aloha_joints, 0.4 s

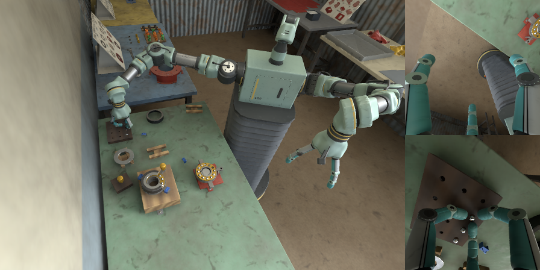R joints 59 100 -79 76 -104 85 12, 244 -723 20, 0 0 -100, -48 88 0, 22, tips 0 -19 133, 16 9 133, -16 10 133. L joints 122 18 -101 68 -106 126 -85, 543 108 332, 0 0 -100, 0 -100 0, 142, tips 0 82 147, 71 -41 147, -71 -41 147. Torso joints 342. Base. Camera 1014 -247 928, -66 -4 -75, -15 99 7
[2.132, 0.311, -1.755, 1.184, -1.854, 2.204, -1.476, 1.00, 0.000, 0.082, 0.147, 0.071, -0.041, 0.147, -0.071, -0.041, 0.147, 1.023, 1.751, -1.379, 1.332, -1.821, 1.489, 0.201, 0.15, 0.000, -0.019, 0.133, 0.016, 0.009, 0.133, -0.016, 0.010, 0.133, 0.342, 0.000, 0.000, 0.000]

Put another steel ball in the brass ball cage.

[2.132, 0.311, -1.755, 1.185, -1.854, 2.204, -1.476, 1.00, 0.000, 0.082, 0.147, 0.071, -0.041, 0.147, -0.071, -0.041, 0.147, 1.022, 1.749, -1.384, 1.332, -1.819, 1.479, 0.207, 0.09, 0.000, -0.014, 0.133, 0.012, 0.007, 0.133, -0.012, 0.007, 0.132, 0.342, 0.000, 0.000, 0.000]
